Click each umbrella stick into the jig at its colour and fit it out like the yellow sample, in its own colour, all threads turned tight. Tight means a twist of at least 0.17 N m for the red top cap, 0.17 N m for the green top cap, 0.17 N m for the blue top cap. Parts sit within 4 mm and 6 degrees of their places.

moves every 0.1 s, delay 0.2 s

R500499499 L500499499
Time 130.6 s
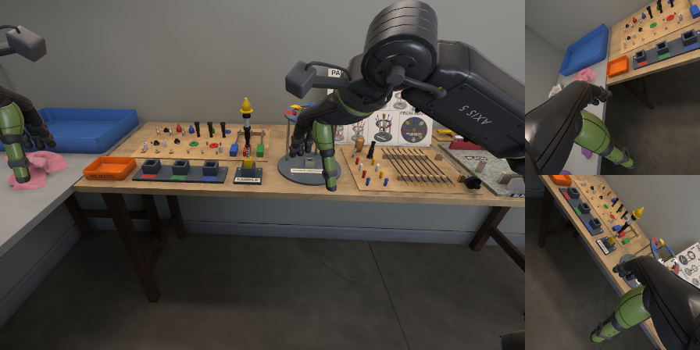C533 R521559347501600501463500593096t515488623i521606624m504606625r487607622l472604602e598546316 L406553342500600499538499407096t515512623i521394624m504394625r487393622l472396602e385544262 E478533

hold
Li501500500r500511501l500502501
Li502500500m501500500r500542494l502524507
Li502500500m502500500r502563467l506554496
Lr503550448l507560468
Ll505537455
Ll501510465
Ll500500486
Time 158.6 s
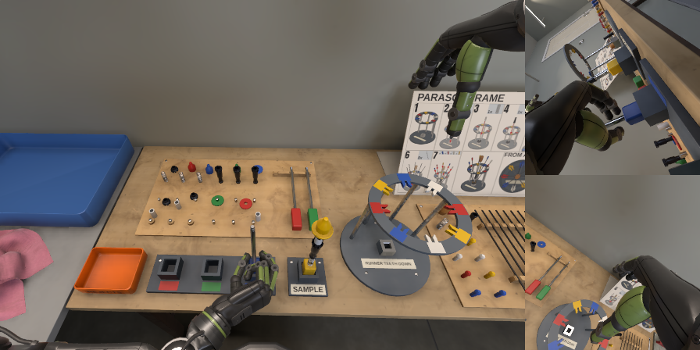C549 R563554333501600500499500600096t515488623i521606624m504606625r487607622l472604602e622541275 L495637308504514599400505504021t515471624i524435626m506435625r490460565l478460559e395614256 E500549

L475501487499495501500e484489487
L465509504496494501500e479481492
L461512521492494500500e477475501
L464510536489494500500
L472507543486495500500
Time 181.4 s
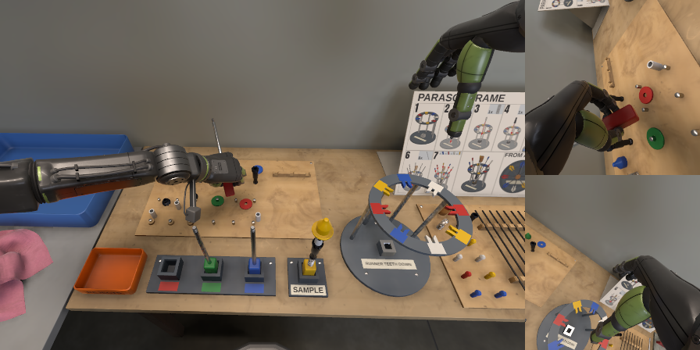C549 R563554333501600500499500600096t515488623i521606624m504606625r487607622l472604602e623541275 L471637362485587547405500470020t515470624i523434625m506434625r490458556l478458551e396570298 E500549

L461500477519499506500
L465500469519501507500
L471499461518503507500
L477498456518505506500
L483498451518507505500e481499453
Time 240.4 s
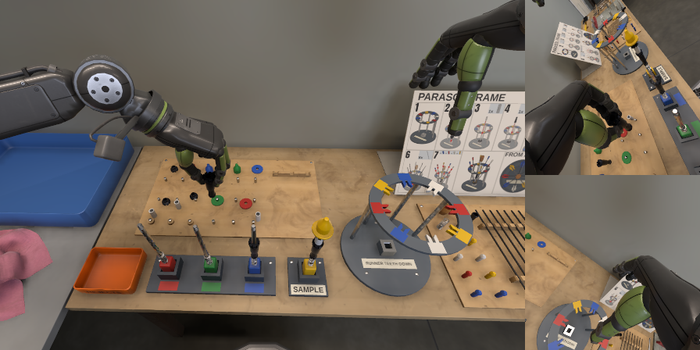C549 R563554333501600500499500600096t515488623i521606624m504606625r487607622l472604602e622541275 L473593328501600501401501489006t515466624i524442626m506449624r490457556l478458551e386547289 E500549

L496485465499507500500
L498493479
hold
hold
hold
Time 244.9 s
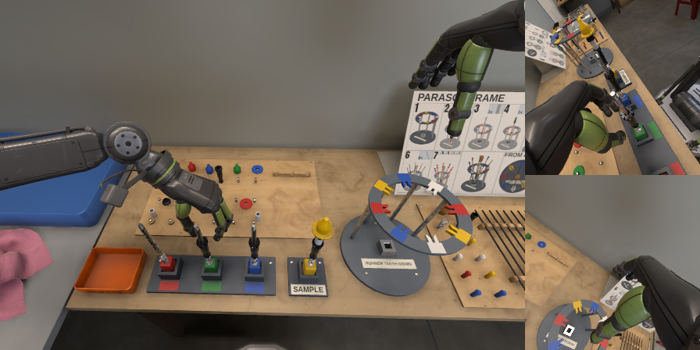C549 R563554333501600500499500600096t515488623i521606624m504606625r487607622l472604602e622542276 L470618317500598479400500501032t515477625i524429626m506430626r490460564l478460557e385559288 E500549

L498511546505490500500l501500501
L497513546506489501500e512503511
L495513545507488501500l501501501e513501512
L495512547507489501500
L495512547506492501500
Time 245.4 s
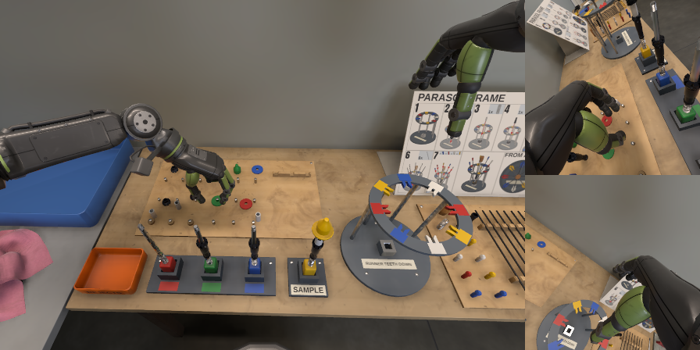C549 R563554333501600500499500600096t515488623i521606624m504606625r487607622l472604602e623541275 L469624342501599486401499485032t515477624i524429626m506429626r490460566l479460559e392561295 E500549

L496512546505494501500
L496512546504494501500
L496512545504495501500e530510516
L497512542504496501500e534509517
L498511532504497501500
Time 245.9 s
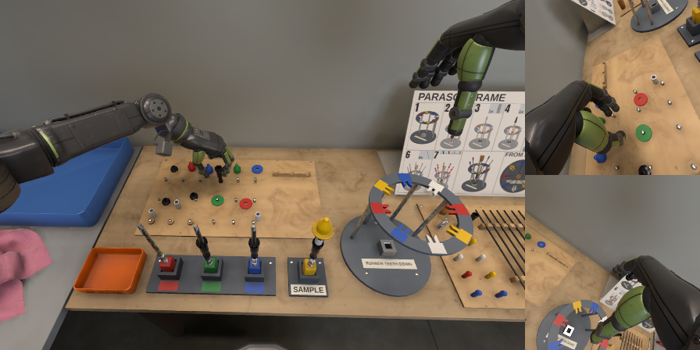C549 R563554333501600500499500600096t515488623i521606624m504606625r487607622l472604602e622541275 L466631368501600495404499472032t515477624i524429626m506429626r490460566l479461560e402566303 E500549

L499510518503498501500
L499506507
hold
L499499499
hold
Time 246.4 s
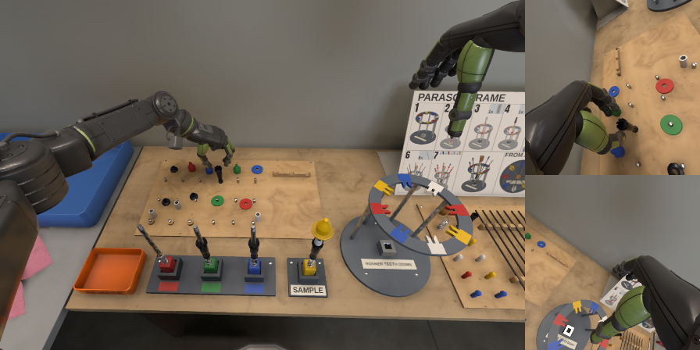C549 R563554332501600500499500600096t515488623i521606624m504606625r487607622l472604602e622541275 L465636380499600499405499468032t515477624i524429626m506429626r490460566l479461560e414570308 E500549

L500500499t500495500i500505500m500505500
L500507499
L499514499501499500500t500498500i500502500m500501500
L499517499t500496499i500503499m500503499l500500499
L499516499t500497500i500506500m500506500l500499500
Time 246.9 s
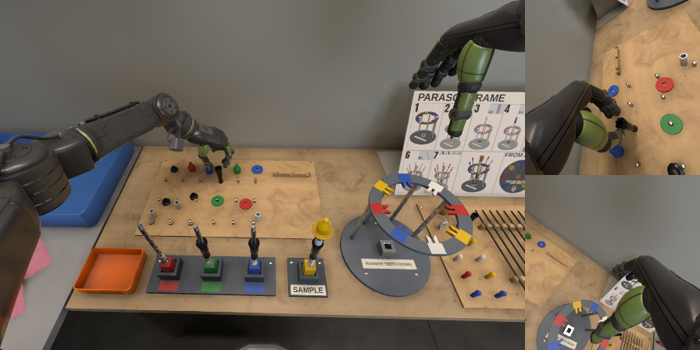C549 R563554333501600500499500600096t515488623i521606624m504606625r487607622l472604602e622541275 L465638380499600499405499468024t515473624i524434626m506434626r490460566l479461560e415571308 E500549

L500511499t500497500m500505500l500499500
L499504499t500498501i500505500m500505500l500500501
L500499499500499499500t500497501i500506500m500505500
L499499499500498499500t500496500i500506500m500505500
L499499499500499500500m500505500
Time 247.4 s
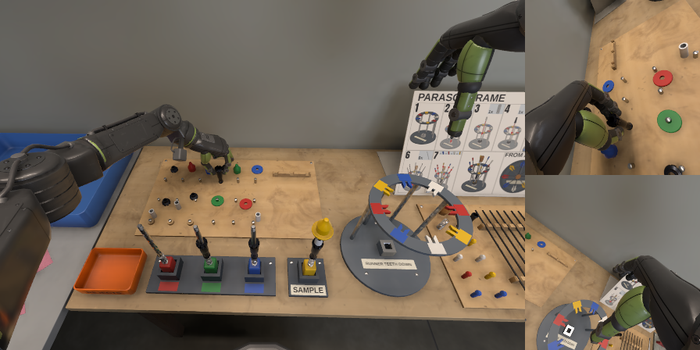C549 R563554332501600500499500600096t515488623i521606624m504606625r487607622l472604602e622541275 L465645380499600500406500467014t515469625i524440626m506440625r490460566l479461560e417575308 E500549

L499499499500501500500t500499499i499501499m500505500
Li499500499m500505500
Lt500495499i499505499m500501499l500500499
Lt501490498i499507499m500501498r500500499l500500498
Lt501488497i499507498m500502498r500500497l501500497
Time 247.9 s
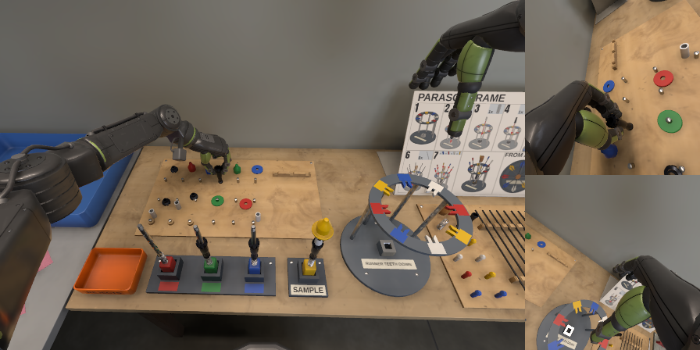C549 R563554333501600500499500600096t515488623i521606624m504606625r487607622l472604602e622541275 L465645380500600500406500467010t515469625i524442626m506446626r490460566l479461560e417575308 E500549

L499497498
L499488498m500504498r500500497l501499497
L499478497r500500497
L496474489500502500500l500500498e483481497
L493473478500503500500r500500497l500500498e473481492
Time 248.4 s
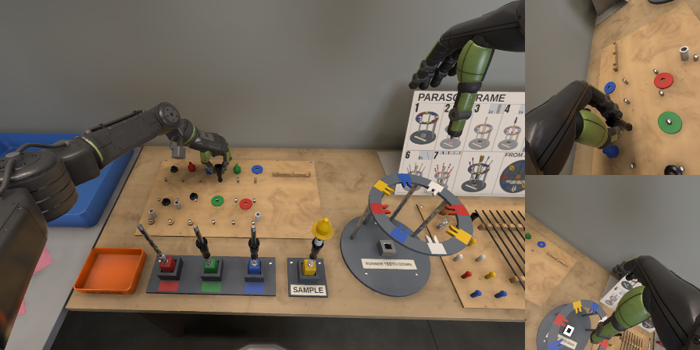C549 R563554332501600500499500600096t515488623i521606624m504606625r487607622l472604602e622541275 L465642380500600500406500467008t515467624i524443626m506445625r490460562l479460556e416575308 E500549

L490471469500504500500e466482486
L490467465500504500500r500499497l500499498e464480481
L489467463499504500500t502489497i498507498l500499498
L489467462499504500500t502488497i498508498m500505498
L489468461499504500500i498508497r500499499l500499498
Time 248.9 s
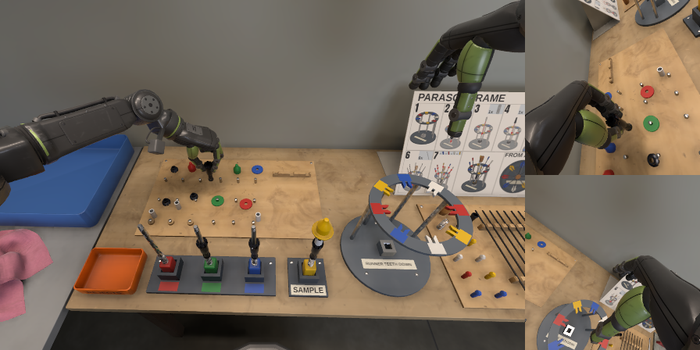C549 R563554332501600500499500600096t515488623i521606624m504606625r487607622l472604602e623541275 L461626367500600500404500472008t515467624i524443626m506445625r490459558l479459553e401564302 E500549

L489468461499505500500
L489467461500505500500r499499499e476485476
L489467462499504500500t502487496r499499499e479484475
L489467463499503499500e481486476
L489467463
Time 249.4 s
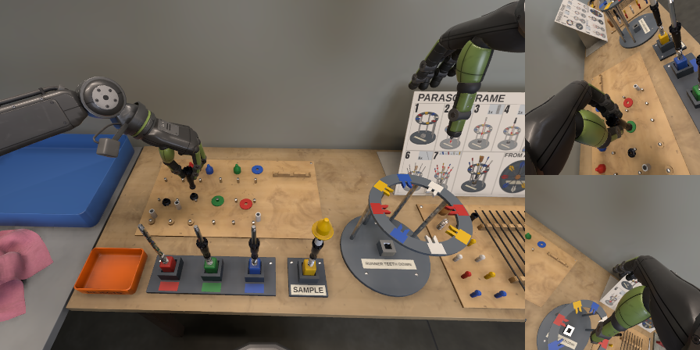C549 R563555333501600500499500600096t515488623i521606624m504606625r487607622l472604602e623542275 L456609346500600500402500480007t515467625i524444626m507445625r490458557l478458551e385556289 E500549

L489466463500501500500
L489469461
L489469460500501500500
L489473460
L489481463499501500500
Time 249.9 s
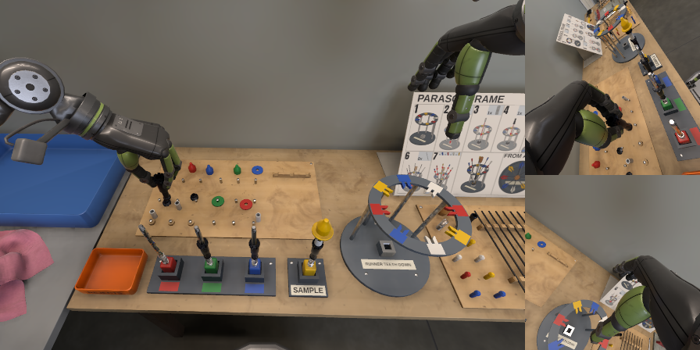C549 R563555333501600500499500600096t515488623i521606624m504606625r487607622l472604602e623542275 L450593326500600500402500482007t515467624i524443626m507445625r490458556l478458551e375550273 E500549

L491489470
L496495483
L499498494t501491497i499506498m499504498r500499499
Lr500499500
hold
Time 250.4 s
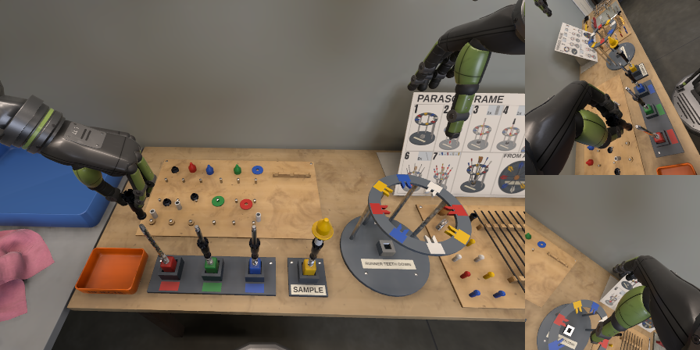C549 R563555333501600500499500600096t515488623i521606624m504606625r487607622l472604602e623542276 L446586312501600500401501483007t515467624i524443626m507445625r490458556l478458551e369550260 E500549

Lt501491498m500503498l500500501
hold
hold
L501499499
hold
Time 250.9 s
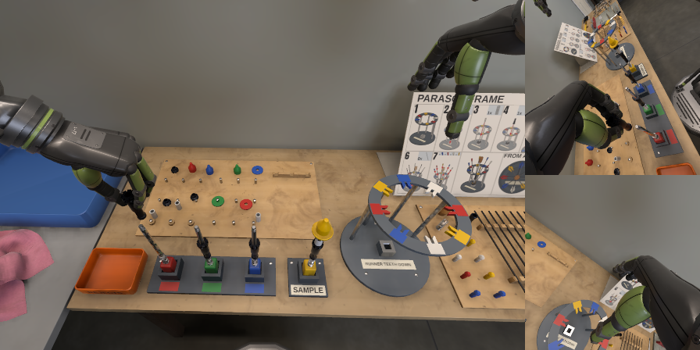C549 R563555333501600500499500600096t515488623i521606624m504606625r487607622l472604602e623542275 L446586312501600499401501483008t515467625i525444626m506445625r490457556l478458551e369550260 E500549

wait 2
L500499498
L500499495
L499499493
L499499493
L499499493
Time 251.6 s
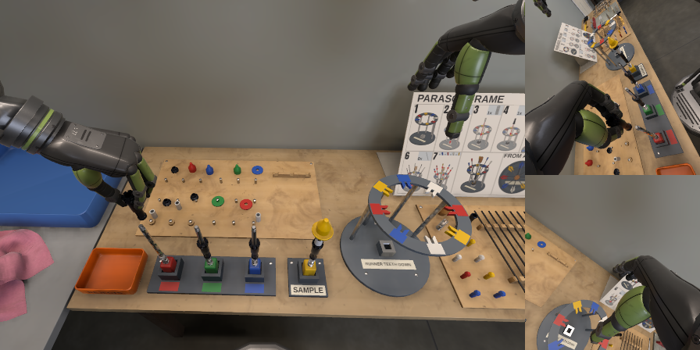C549 R563555333501600500499500600096t515488623i521606624m504606625r487607622l472604602e623542275 L447586311501600499401501483008t515467625i525444626m506445625r490457556l478458551e369550260 E500549

L499500494
L500502496
L500504498
L500505499
L500505499
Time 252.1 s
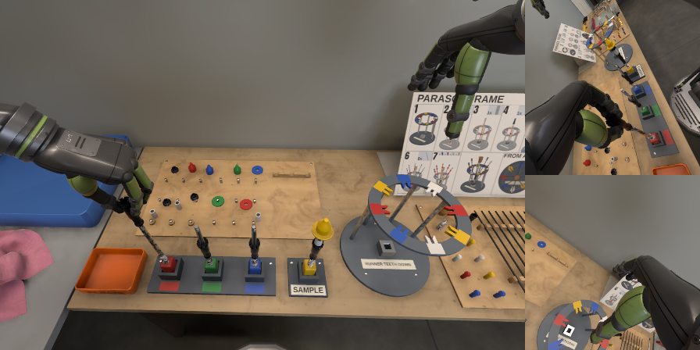C549 R563555333501600500499500600096t515488623i521606624m504606625r487607622l472604602e623542276 L446586308501600500401501483008t515467625i525444626m506445625r490457556l478458551e368551257 E500549

L500505499
hold
hold
hold
L499512500501500501500
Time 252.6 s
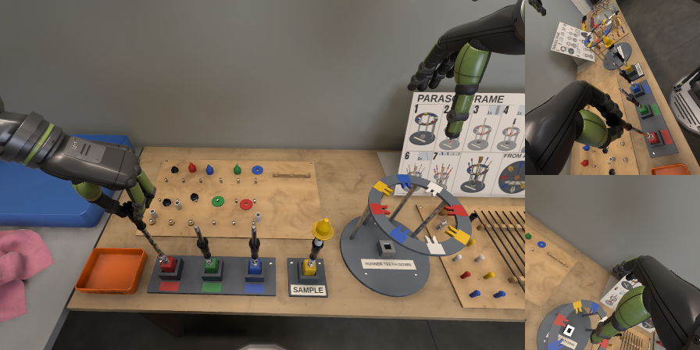C549 R563555333501600500499500600096t515488623i521606624m504606625r487607622l472604602e623542275 L446589308501600499401501483008t515467625i525444626m506445625r490457556l478458551e368552257 E500549

L498525501500500501500
L498531502498500500500
L498531502496500499500
L499531502492500498500
Re500500499 L499531502488500498500e504504515
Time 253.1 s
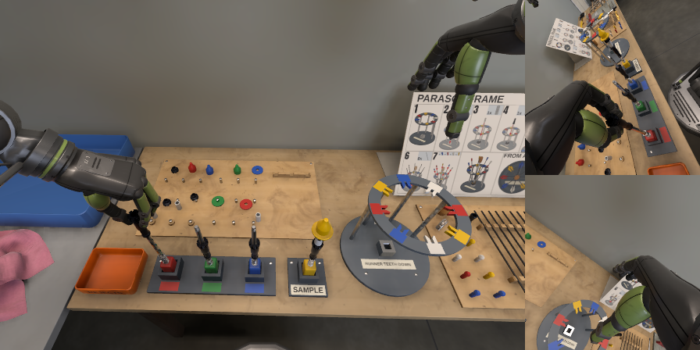C549 R563555333501600500499500600096t515488623i521606624m504606625r487607622l472604602e623542276 L445598309500600498401500483008t515467625i525444626m506445625r490457556l478458551e368553257 E500549

L500529502489500498500
L500526501492500499500t502490497m500503499
L500522499495500499500
L500517498t501493498i499505499m500502500
L500509498t500498500i500502500m500501500
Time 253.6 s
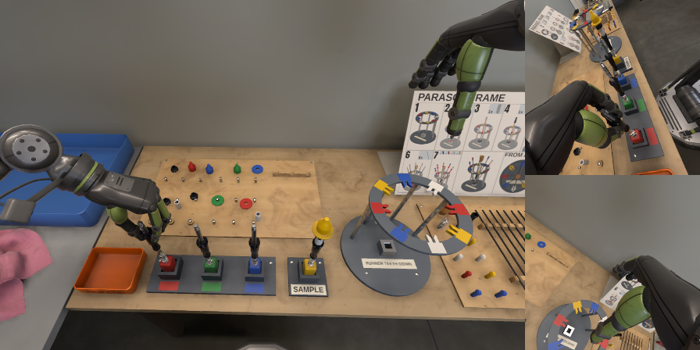C549 R563554333501600500499500600096t515488623i521606624m504606625r487607622l472604602e623541275 L445614310503598481401500483008t515467625i525443626m506445625r490457556l478458551e370556263 E500549

L500503498500499501500t500501500i500499500m500499500
Lt500503500i499497499m500497499
L500499499500501500500t500505499i500495499m500495499
Lt500505500i499492499m500491500r500502503l501502502
Lt500501500i499494500m500494501r500501503l500501502
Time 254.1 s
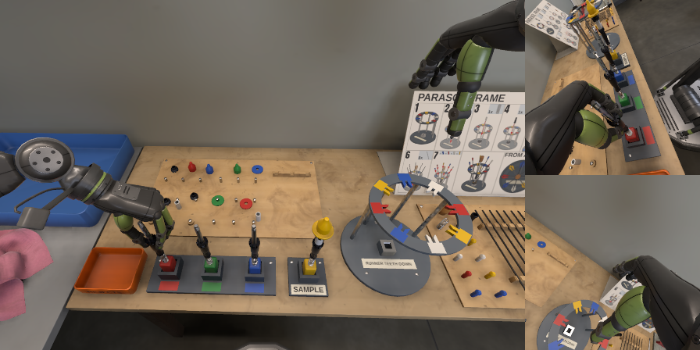C549 R563554333501600500499500600096t515488623i521606624m504606625r487607622l472604602e623541275 L445619310503598479402499483011t515469625i525442626m506444625r490457556l478458551e370557264 E500549

Li499497500r500502507l501502505
Lt500498500r500501505l500500504
L500499501t500503500i500497500m500496500r500500503l500500502
L498498512t500503500r500500502l500500502
L498497523r500500502
